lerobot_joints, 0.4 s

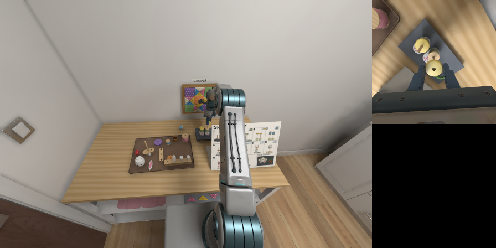R joints 7 55 1 69 -2 57 -59, 699 -69 898, -1 0 -100, 80 -59 -1, 35. Torso joints 547. Base. Camera 5 144 1562, 71 -5 -70, -7 -100 0
{"j1.pos": 6.7, "j2.pos": 54.9, "j3.pos": 1.2, "j4.pos": 68.9, "j5.pos": -1.6, "j6.pos": 56.8, "j7.pos": -58.6, "grip.pos": 32, "t1.pos": 547.4, "forward.pos": 0.0, "left.pos": 0.0, "turn_left.pos": 0.0}

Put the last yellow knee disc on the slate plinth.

{"j1.pos": 6.2, "j2.pos": 57.0, "j3.pos": 0.4, "j4.pos": 69.3, "j5.pos": -0.9, "j6.pos": 54.3, "j7.pos": -59.0, "grip.pos": 0, "t1.pos": 547.4, "forward.pos": 0.0, "left.pos": 0.0, "turn_left.pos": 0.0}
